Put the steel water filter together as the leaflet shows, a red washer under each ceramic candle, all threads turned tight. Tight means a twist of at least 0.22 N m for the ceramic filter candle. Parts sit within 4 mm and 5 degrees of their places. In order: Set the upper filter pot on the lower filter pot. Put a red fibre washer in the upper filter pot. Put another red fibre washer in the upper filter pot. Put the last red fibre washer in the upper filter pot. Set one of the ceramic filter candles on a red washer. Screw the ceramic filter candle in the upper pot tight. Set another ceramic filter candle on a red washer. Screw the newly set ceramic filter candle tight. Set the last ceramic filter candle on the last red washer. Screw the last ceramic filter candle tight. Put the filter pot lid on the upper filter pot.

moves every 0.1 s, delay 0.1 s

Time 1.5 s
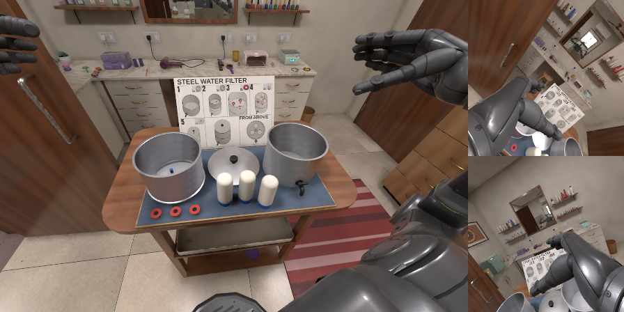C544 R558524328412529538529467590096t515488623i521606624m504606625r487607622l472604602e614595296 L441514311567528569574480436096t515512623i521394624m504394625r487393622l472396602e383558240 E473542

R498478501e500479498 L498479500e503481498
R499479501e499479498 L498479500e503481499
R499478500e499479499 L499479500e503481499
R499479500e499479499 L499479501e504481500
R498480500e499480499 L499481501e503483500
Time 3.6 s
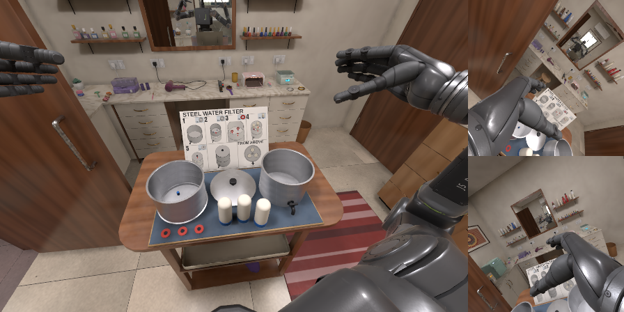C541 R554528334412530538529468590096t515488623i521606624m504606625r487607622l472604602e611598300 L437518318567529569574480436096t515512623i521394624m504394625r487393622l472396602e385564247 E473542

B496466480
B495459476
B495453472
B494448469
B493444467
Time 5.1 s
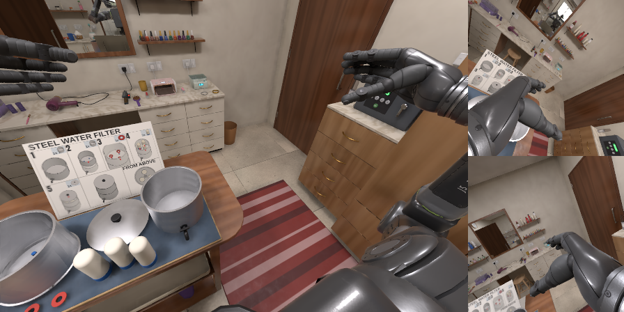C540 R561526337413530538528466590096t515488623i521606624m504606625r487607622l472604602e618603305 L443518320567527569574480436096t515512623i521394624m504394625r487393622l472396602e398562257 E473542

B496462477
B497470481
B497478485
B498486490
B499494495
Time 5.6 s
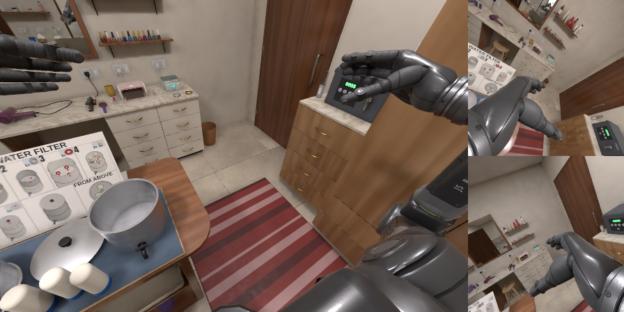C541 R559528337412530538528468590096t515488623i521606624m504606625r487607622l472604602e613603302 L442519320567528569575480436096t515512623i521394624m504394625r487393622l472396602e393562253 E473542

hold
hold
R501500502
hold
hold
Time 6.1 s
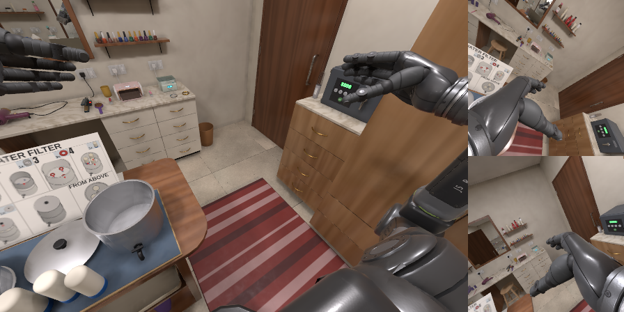C541 R561528338412530538528468590096t515488623i521606624m504606625r487607622l472604602e613604302 L444519321567528569574480436096t515512623i521394624m504394625r487393622l472396602e394562255 E473542

hold
hold
hold
hold
R502502501 L502500500500500500500
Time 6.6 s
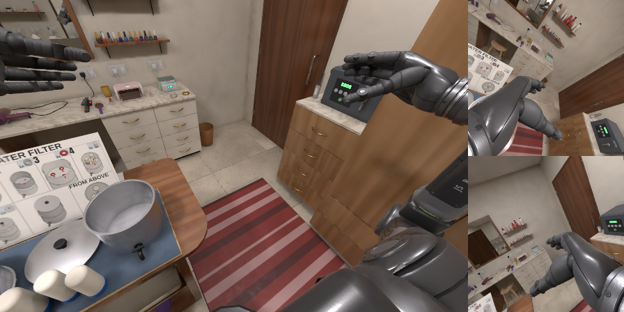C541 R561528338412529538529468590096t515488623i521606624m504606625r487607622l472604602e613604302 L444518321567529569574480436096t515512623i521394624m504394625r487393622l472396602e394562255 E473542

L503500500 E511501
R504502501 E535504
E569508
E603512
E629514
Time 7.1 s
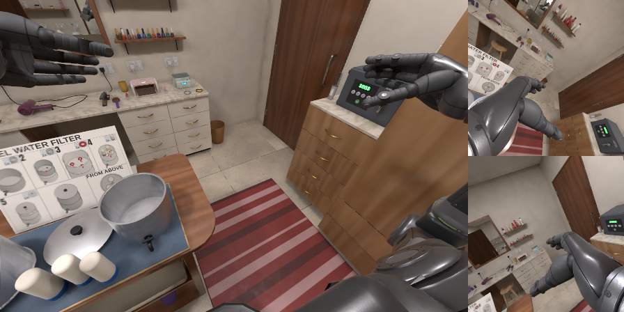C541 R573529331417530548538468587096t515488623i521606624m504606625r487607622l472604602e621604290 L455518327574529561567481428096t515512623i521394624m504394625r487393622l472396602e398561268 E480542

E642516
E639515
E623514
E593511
E556507
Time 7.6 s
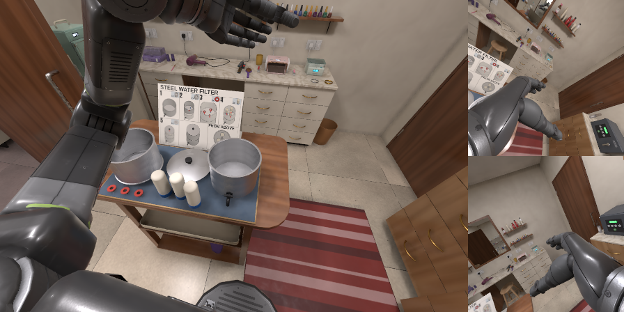C547 R624527267466530589584468543096t515488623i521606624m504606625r487607622l472604602e635602205 L530516338596529501507481402096t515512623i521394624m504394625r487393622l472396602e448559327 E519547

hold
hold
hold
hold
hold
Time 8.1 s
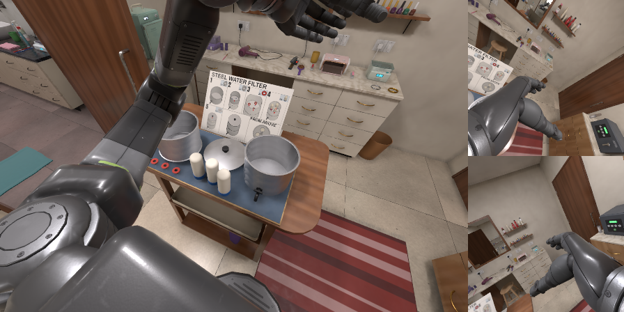C548 R629526243484530594591468526096t515488623i521606624m504606625r487607622l472604602e628601180 L551515331594529482488481403096t515512623i521394624m504394625r487393622l472396602e468558337 E530548

hold
L491505501t500497501i500503501m500503500r500503500l500502501
L478510502501500501500t500492501i500508501m500509500r500509500l500506503
L462514502501500502500t500488501i500511501m500512500r500512500l500508504
L453515502502500503500t500488500i500512500m500512500r500512500
L449516502502500504500t500489500i500511500m500512500r500512500l500504502
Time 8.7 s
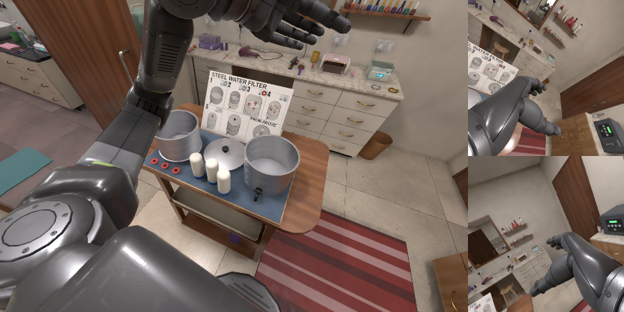C548 R629526243484530594591468526096t515488623i521606624m504606625r487607622l472604602e628601180 L539519332594530483488481402083t515502625i521404626m504404625r488403622l472402606e460562337 E530548

L450518503503500505500t500488500i500511500m500512500r500512500l501507503
L452519505503499506500t500486500i500512500m500512500r500512500l501512503
L454520508504499507500t500488500i500511500m500512500r500511500l500516502e430529465
L455520511505499508500t500495500i500502500m500501500r500505500l500510500e438531462
L456521514506499509500t501484498i500507499m500504499r500504500l500506500e447533460
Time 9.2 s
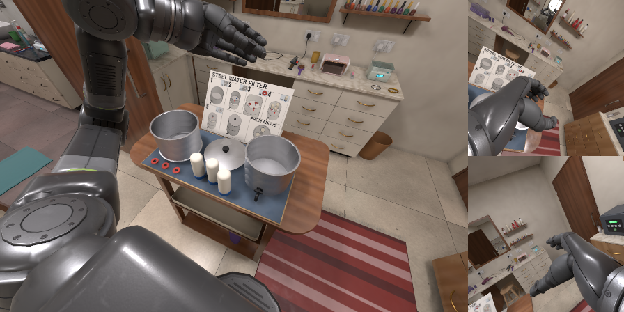C548 R630526243484529594591468526096t515488623i521606624m504606625r487607622l472604602e628602181 L513529335591539487491487401047t515484624i521422626m504422625r488421622l473419610e434569329 E530548

L457521517507499511500t500499500i500503500m500502500l500501500e456533461
L458522519507498512500t500494499i500506499l500502500
L458525521508498513500t499505501i500500501
L459526523508497513500i500499500m500501500
L461528525509497514500
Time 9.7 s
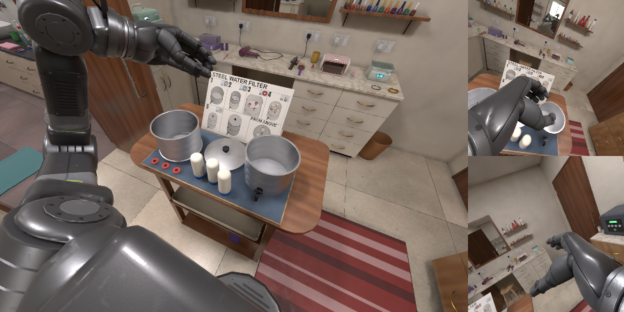C548 R630526243484529594591468526096t515488623i521606624m504606625r487607622l472604602e628602181 L489541343582556495495498400039t515479624i521426625m504424625r488424622l473422609e416579314 E530548

L462528527509497515500t500502500
L464528527510497516500
L466528527510496517500
L468528527511496517500
L470527527511496517500
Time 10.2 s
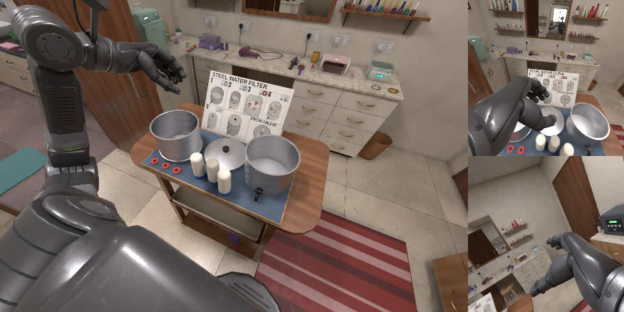C548 R630526243484529594591468526096t515488623i521606624m504606625r487607622l472604602e628602181 L468556356565576510498514401042t515482624i521425625m504425625r488424622l473422609e414591305 E530548

L473525526511497517500
L475525526511497517500
L477524525511497517500
L478524523511496517500
L479522522511496517500
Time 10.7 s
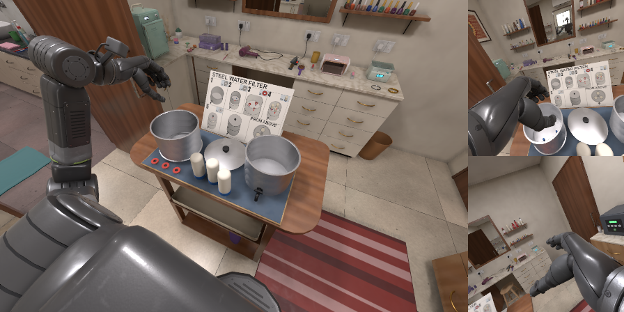C548 R630526243484529594591468526096t515488623i521606624m504606625r487607622l472604602e628602181 L452569369540587528496532405042t515482624i521425625m504425625r488424622l473422609e414599298 E530548

L481521521511497516500
L482520520511497516500
L483520519511497516500
L486516515509498514500
L490512510507499510500
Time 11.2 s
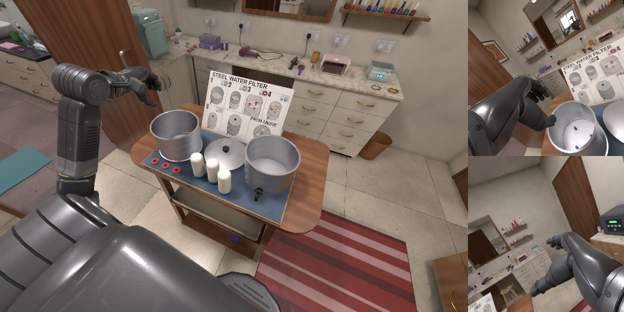C548 R630526243484529594591468526096t515488623i521606624m504606625r487607622l472604602e628602181 L440579379514588545490547412042t515482624i521425625m504425625r488424622l473422609e414606290 E530548

L496507505504499506500
hold
L504500501
L504500501
hold
hold
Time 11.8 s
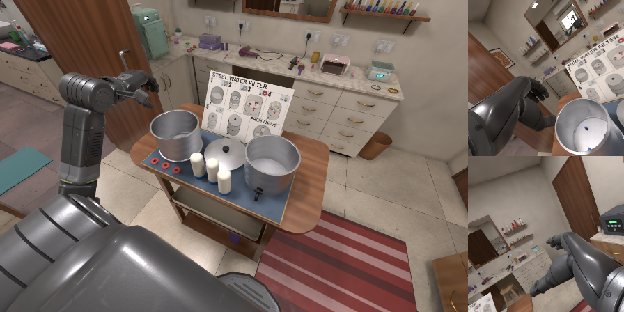C548 R630526243484529594591468526096t515488623i521606624m504606625r487607622l472604602e628602181 L437581381507586550488550414042t515482624i521425625m504425625r488424622l473422609e415608287 E530548

hold
hold
L505501501
L507501501
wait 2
L503500501
hold
L503501501t500499500i500501500m500501500r500501500l500501500
L500508500500506500500t500496500
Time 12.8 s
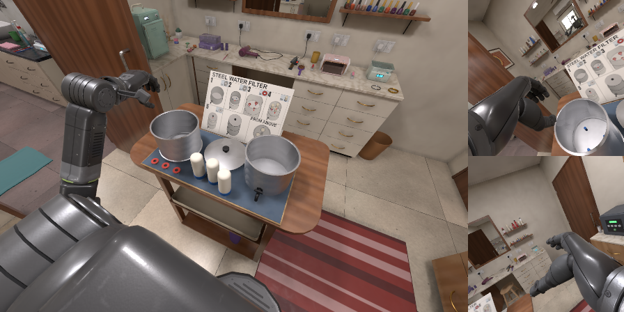C548 R630526243484529594591468526096t515488623i521606624m504606625r487607622l472604602e628602181 L438581381507586550488550414042t515482624i521425625m504425625r488424622l473422609e415608287 E530548

L496518500500514500500t500499500
L491526499501519499500r500501500
L489529499502520499500
L488530499502519499500
L489531499502519499500
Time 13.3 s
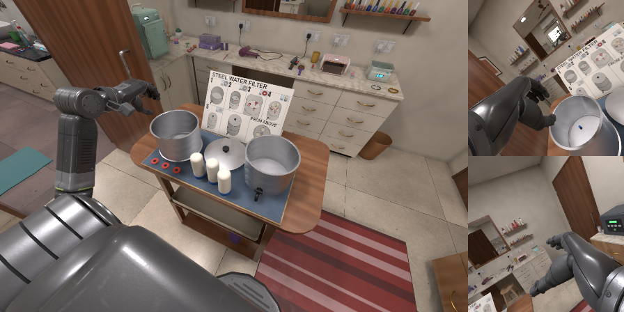C548 R630526243484529594591468526096t515488623i521606624m504606625r487607622l472604602e628602181 L435590381519586548470552420040t515481624i521425625m504425625r488425622l472423609e415611280 E530548

L490532499502520499500
L490535499501520499500
L491534500501520500500
L493534500502519500500
L496529500502515500500
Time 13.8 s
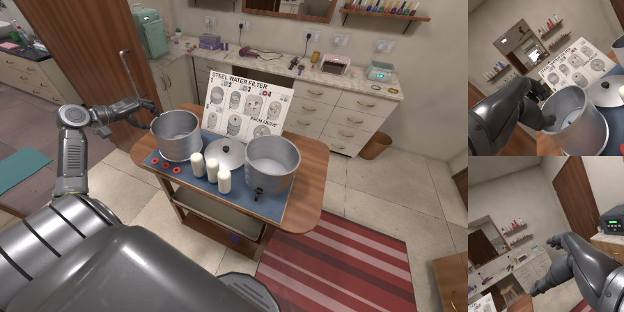C548 R630526243484529594591468526096t515488623i521606624m504606625r487607622l472604602e628602181 L429606380536584541446555436040t515481624i521426625m504425625r488425622l472423609e415612277 E530548

L500524499500510500500
L502514500
hold
hold
hold
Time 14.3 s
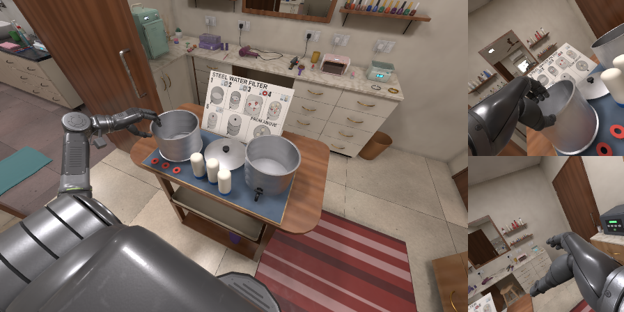C548 R630526243484529594591468526096t515488623i521606624m504606625r487607622l472604602e628602181 L427616380542583537437556446040t515481624i521426625m504425625r488425622l472423609e416612280 E530548

hold
hold
L502501500
L501501499
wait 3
L502511500t500499500r500502500l500502500
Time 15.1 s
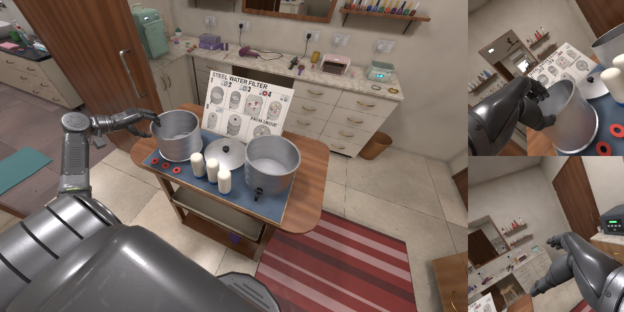C548 R630526243484529594591468526096t515488623i521606624m504606625r487607622l472604602e628602181 L427616380542583537437556445040t515481624i521426625m504425625r488425622l472423609e416612280 E530548

L502521501t501494499i500502500m500501500
L503528500t500498500m500502500
L503528500t500495500i500502500
L503528499t501490498i500505499m500503499
L502525500t500501500i500501500m500501500
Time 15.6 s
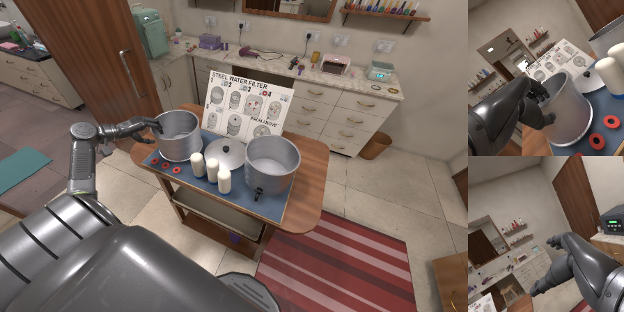C548 R630526243484529594591468526096t515488623i521606624m504606625r487607622l472604602e628602181 L427626380542583537438556445034t515476624i521428625m504427625r488427622l472425609e418615279 E530548

L502516500i500499500
hold
L503502499
hold
hold
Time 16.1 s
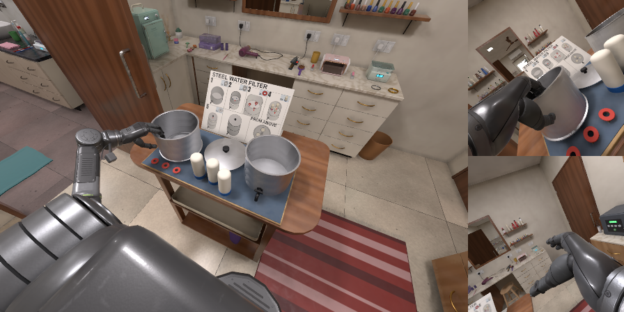C548 R630526243484529594591468526096t515488623i521606624m504606625r487607622l472604602e628602181 L427632380542583537438556445035t515478624i521428625m504428625r488427622l472425609e420616278 E530548

L502500500t500496500i500504500m500505500r500505500l500505500
hold
Lt500496500m500505500r500505500l500505500
Lt500496500i500504500m500505500r500505500l500505500
Li500504500m500505500r500505500l500505500
Lt500497500m500505500r500505500l500505500
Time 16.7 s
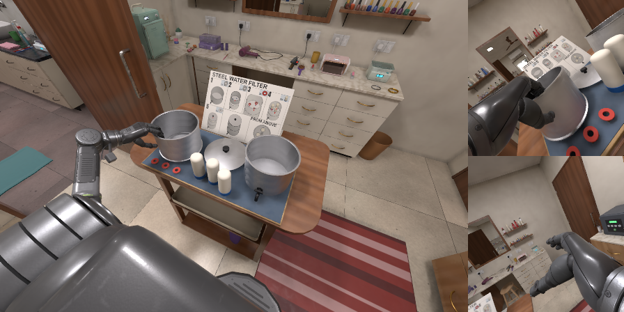C548 R630526243484529594591468526096t515488623i521606624m504606625r487607622l472604602e628602181 L427632380542583537438556445027t515474624i521431625m504433625r488432622l472430609e420616278 E530548

Lt500496500i500504500m500505500r500505500l501500500
Lt500496500i500504500m500505500r500505500l500499500
Lt500496500i500504500m500505500r500505500
Lt500496500i500504500m500505500r500505500
Lt500496500i500499500m500505500r500505500
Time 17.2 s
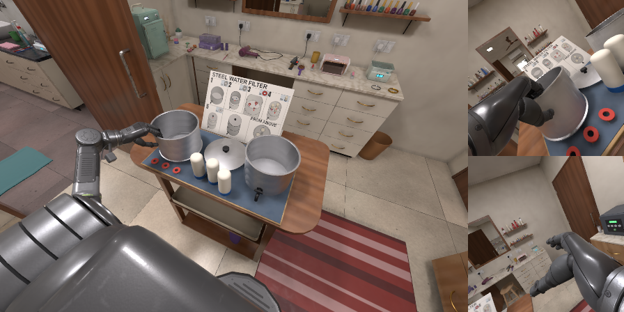C548 R630526243484529594591468526096t515488623i521606624m504606625r487607622l472604602e628602181 L427632380542583537437556445013t515468624i521438625m504442625r488441622l473433609e420616278 E530548

Lt500496500i500499500m500505500r500505500
Lt500496500m500505500r500505500
Lt500496500
Lt500495498i500503499m500501499r500501500
Lt501485495i500508498m500502498r500501499l500501500
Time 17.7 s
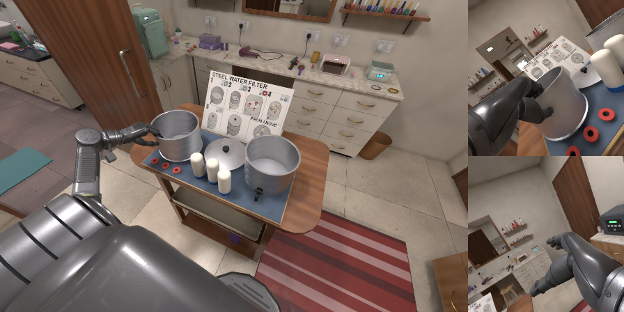C548 R630526243484529594591468526096t515488623i521606624m504606625r487607622l472604602e628602181 L427632380542583537437556445006t515464625i521437625m504449625r488447622l472433609e420616278 E530548

Lt502476489i499513495m500505496l500502500
Lt502475489i499512496m500506497r500503498
Lt502476489m501507497r501505498l501503500
hold
L502498500r501505498
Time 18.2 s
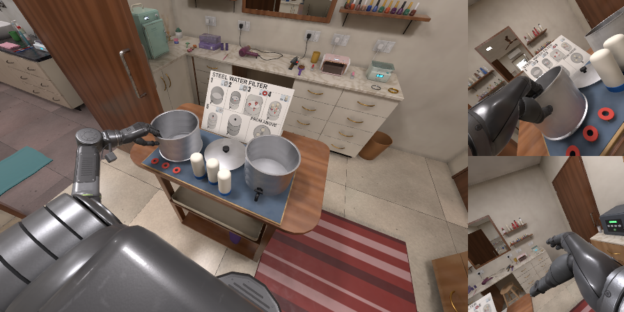C548 R630526243484529594591468526096t515488623i521606624m504606625r487607622l472604602e628602181 L427632380541584536437555445000t516460623i520443623m504450624r487448622l472434609e420616278 E530548

L502496500i500508498
L503488500501500499500
L503475499
L507462498
L516451497502501499500t501475488m499504497l500502500
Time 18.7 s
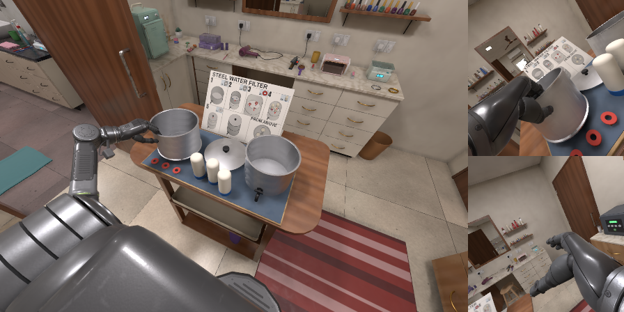C548 R630526243484530594591468526096t515488623i521606624m504606625r487607622l472604602e629602180 L427628380541584535437555445000t517462624i520441624m505451624r488449621l473435609e419615278 E530548

L527449495
L537452494501502499500
L543458492501503499500
L546462491501504500500
L549464490501504499500t500475489i500510497m501504498l500502499
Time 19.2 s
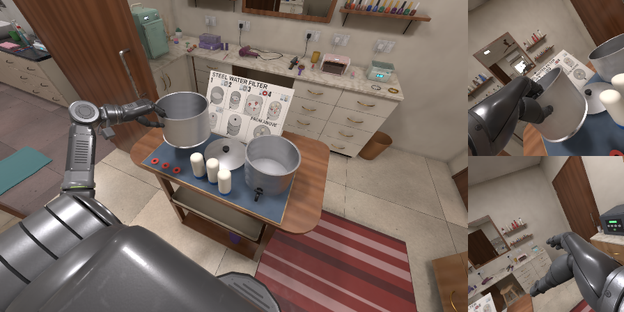C548 R630526243484529594591468526096t515488623i521606624m504606625r487607622l472604602e628602181 L440606378542584534435554446000t517461623i520442624m503451624r488449621l473436609e416612281 E530548

L550467489501505499500
L551471488501506499500
L552473487501506500500
L553475486501507500500
L554477484501508500500
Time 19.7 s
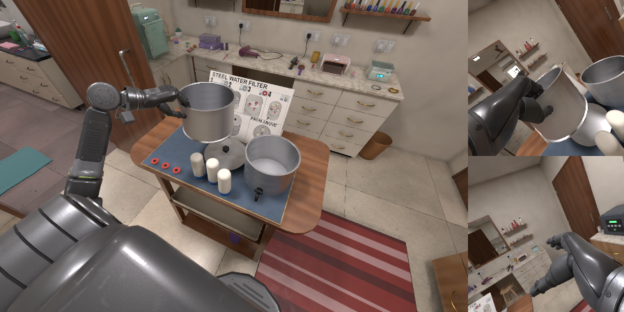C548 R630526243484530594591468526096t515488623i521606624m504606625r487607622l472604602e628602180 L467589371544585529429553453000t517461624i520442624m504451624r488449621l473437609e416608288 E530548

L554480484501509499500
L556482483501509499500
L556485482501510499500
L557488480501511500500
L557493479501512499500
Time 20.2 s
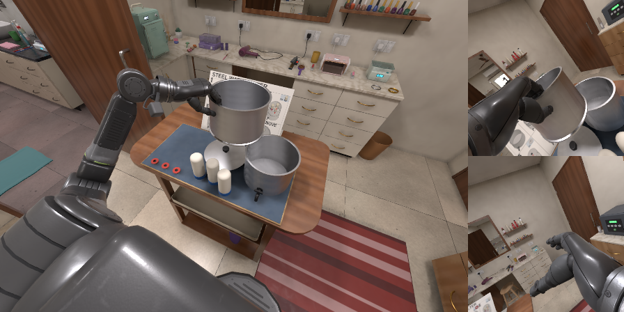C548 R630526243484530594591468526096t515488623i521606624m504606625r487607622l472604602e628602180 L493581363546586522422551464000t516461624i520442624m504451624r488449621l473437609e418602299 E530548

L558496478501512499500
L554502479500512499500
L548508480500512499500t499476489l499500500
L536513485500511499500
L522515491500507499500
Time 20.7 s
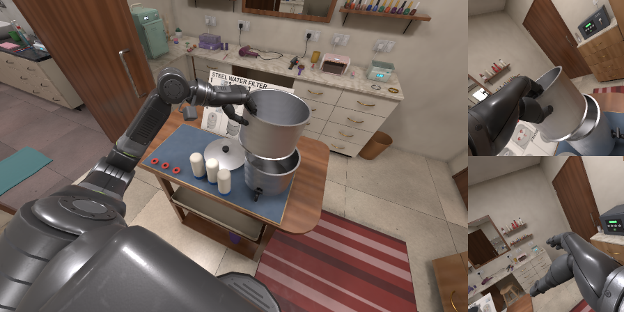C548 R630526243484530594591468526096t515488623i521606624m504606625r487607622l472604602e628602180 L518583353548587511415549480000t516461624i520442624m504451624r488449621l472437609e429600310 E530548

L510512496501504498500
L504507498
hold
hold
hold
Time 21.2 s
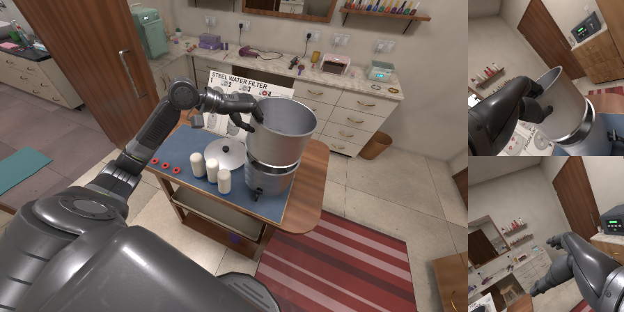C548 R629526243484530594591468526096t515488623i521606624m504606625r487607622l472604602e628601180 L521587352548587509414549484000t516461624i520442624m504451624r488449621l472437609e432604310 E530548

L503499499500500498500
hold
L503502497t498476489i500509497l501501500e492506489
L503506494501499499500e490508486
L503509493501498499500e489509483
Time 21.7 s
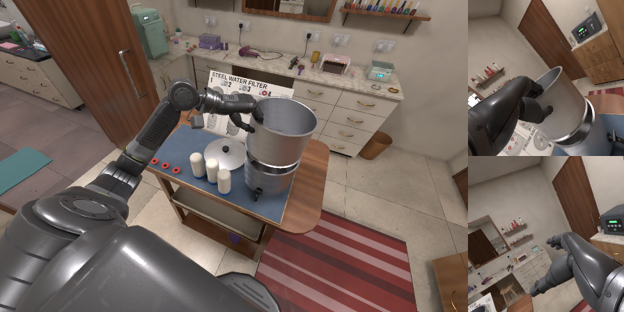C548 R630526243484530594591468526096t515488623i521606624m504606625r487607622l472604602e628601180 L521587351549587509415550484000t516461624i520442624m504451624r488449621l472437609e432604310 E530548

L503508496
L503506498
L504505499
L505504499
L508503500
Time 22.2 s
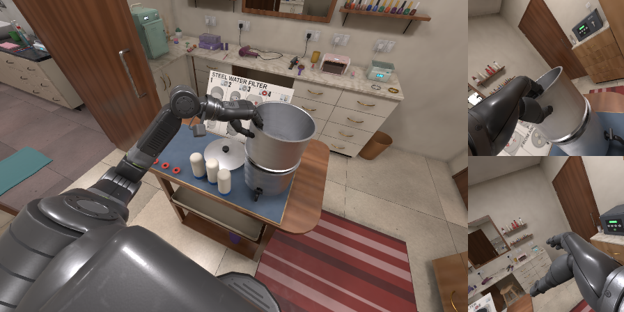C548 R630526243484530594591468526096t515488623i521606624m504606625r487607622l472604602e628602180 L521591350548587510415549483000t516461624i520442624m504451624r488449621l473437609e432607307 E530548

L508503500501500498500
L504505499501500496500
L499508498502500495500
L496509498502500494500
L496508498502500495500
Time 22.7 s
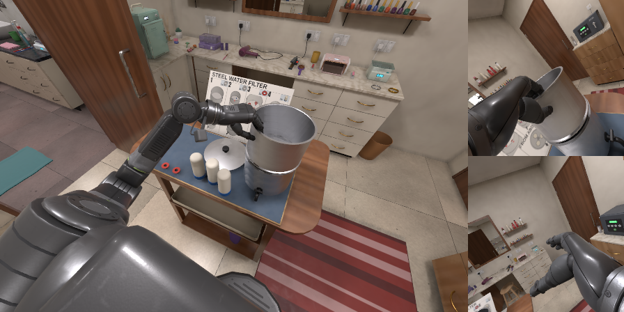C548 R630526243484530594591468526096t515488623i521606624m504606625r487607622l472604602e628602180 L522594350551585511417552483000t516461624i520442624m504451624r488449621l473437609e432609304 E530548

L497507498501500496500m500503498l499501500
L499505498501501497500
hold
hold
hold
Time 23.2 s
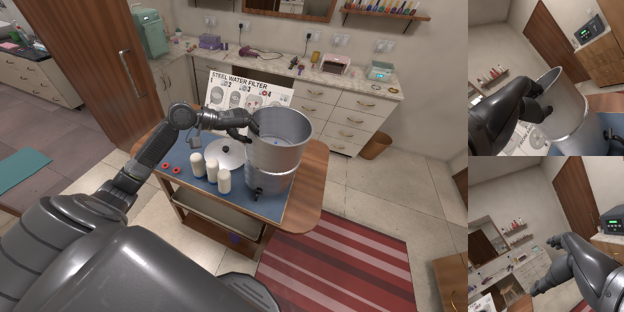C548 R630526243484530594591468526096t515488623i521606624m504606625r487607622l472604602e628602180 L520597350555583511419556484000t516461624i520442624m504451624r488449621l472437609e430612299 E530548

hold
L504502499500500500500t498481492i500506498m501502499r500502499l500501500
Lt499494498i500502500m500501500r500501500
L503501499500500500500t500501500i500499500m500499500r500499500l500499500
Lt500502500i500499500r500499500l500498500
Lt500502500i500499500m500498500r500498500l500497500
L503502499t500502500i500498500m500497500r500497500l500497500
Lt500505500i500494500m500492500r500492500l500495500
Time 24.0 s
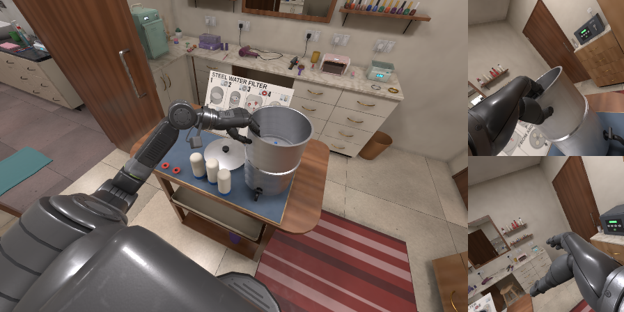C548 R629526243484530594591468526096t515488623i521606624m504606625r487607622l472604602e628602181 L520597350554583511418555484004t516464624i520440624m504450625r487448622l472435609e430612300 E530548

Lt499512500i500486500m500485500r500487500l500490500
Lt499513500i501484500l500490500
Li501491501m500487501r500490500l500494500
Lt500504501i501499501r500492500l501500500
Li500504500l500502500
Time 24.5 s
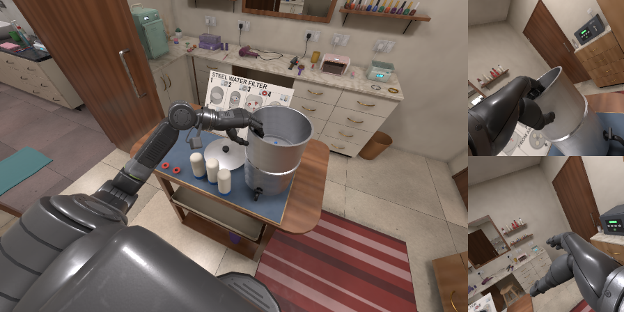C548 R629526243484530594591468526096t515488623i521606624m504606625r487607622l472604602e628602181 L520597350555583511419556484033t515477624i521424625m504433625r487434622l472424609e430612299 E530548

Li500505500r500497500
Li500503500l500501500
L503500500
L503494500
L503485500
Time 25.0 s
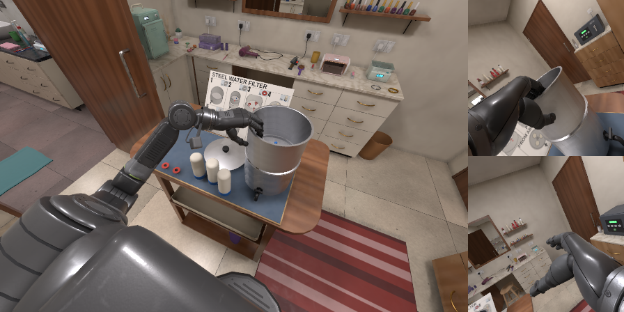C548 R629526243484530594591468526096t515488623i521606624m504606625r487607622l472604602e628602181 L520597350555583511419556484034t515478625i521429625m504429625r487428622l472426609e430612299 E530548

L504474499
L504465499
L504461500
L503463500
L503476500
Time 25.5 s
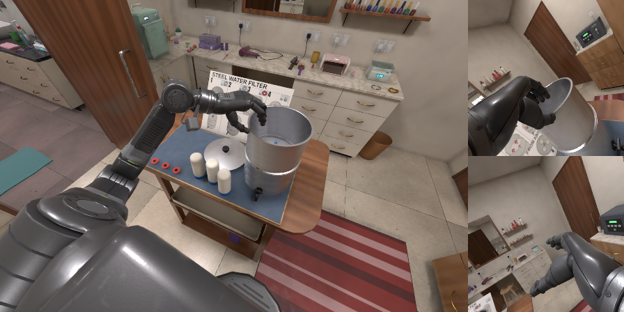C548 R629526243484530594591468526096t515488623i521606624m504606625r487607622l472604602e628602181 L520581350554583512419556484034t515478625i521429625m504429625r487428622l472426609e431605308 E530548

hold
hold
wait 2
L504501500
L505501499
hold
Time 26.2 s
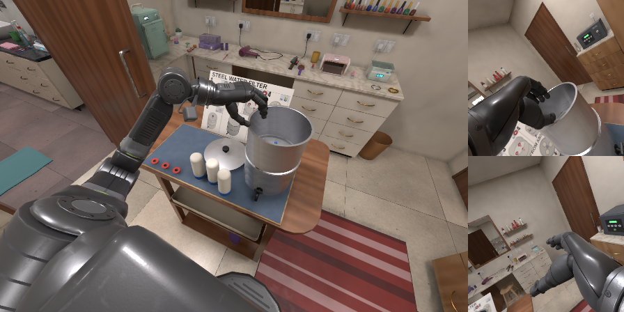C548 R629526243484530594591468526096t515488623i521606624m504606625r487607622l472604602e628602181 L520577350555583511419556484034t515478625i521429625m504429625r487428622l472426609e431602311 E530548

hold
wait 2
Lt500504500i500495501m501498500r500501500
Lt500514501i501484502m501489501r501513493l501506499
Lt500526500i502476501m501477501r502529475l504523490
Lt500528499i502472498m502470500r502531455l506533472
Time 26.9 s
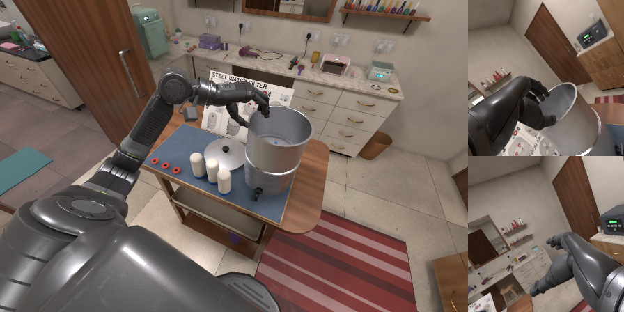C548 R629526243484530594591468526096t515488623i521606624m504606625r487607622l472604602e628602181 L520577350555583511419556484050t515486626i522418627m504423626r488436618l473429608e432602311 E530548

Lt500522497m502475499r502517458l506528458
Li501490497r501505473l502513462
hold
Ll500499492
L501502500499500501500t500494501i500501500m500503499r500499496
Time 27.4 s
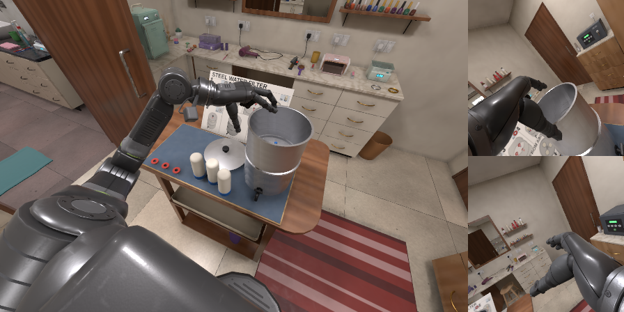C548 R629526243484530594591468526096t515488623i521606624m504606625r487607622l472604602e628602181 L520577350555583511419556484096t515512623i524398626m506394626r490461570l478462561e432602311 E530548

L493507503498498503500t500489502i500506500m500508500
L482512506498496505500t500487501i500508500m500512500
L469518508498494506500t500488500m500513500e469503474
R502500499 L459521509498493505500t500490500i500508499m500512500
L454524511498493502500t500489500i500509499m500512500
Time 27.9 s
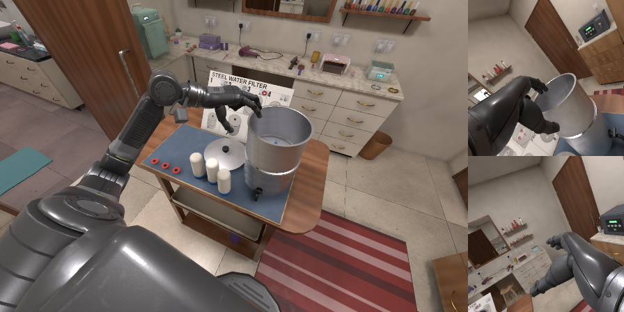C548 R629526243484530594591468526096t515488623i521606624m504606625r487607622l472604602e628602180 L510582352549586512417551477074t515497625i523407626m506407625r490460567l479461560e426601308 E530548

L453524512499493499500t500488500i500509499m500512500
L453525512500493497500t500496500i500510500m500510500
L453526511501494497500t500497500i500505500m500505500
L453527511501494498500t500498500i500505500m500503500
L453528512501494498500m500501500
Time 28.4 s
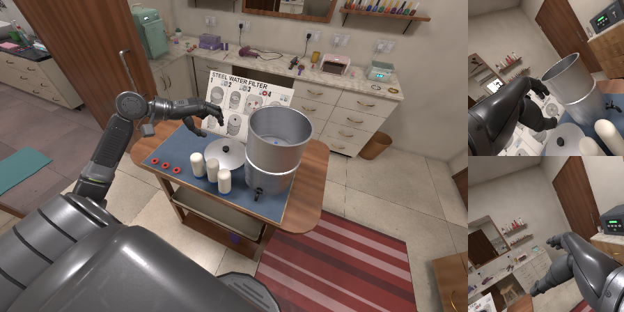C548 R630526243484529594591468526096t515488623i521606624m504606625r487607622l472604602e628602181 L486594357551584518422554468050t515487625i523421625m506422625r490460567l479461560e416608289 E530548

L453528513500495500500t500499500i500501500m500502500r500500499l500500499
L454529513499495503500t500493499i500505500m500504499r500499498l500500498
L456528513498496506500t500498500i500501500m500501500r500500499l500500499
L456529513497496509500t500500499m500499500
L457528513495496512500t500503500i500498500r500500501l500500501
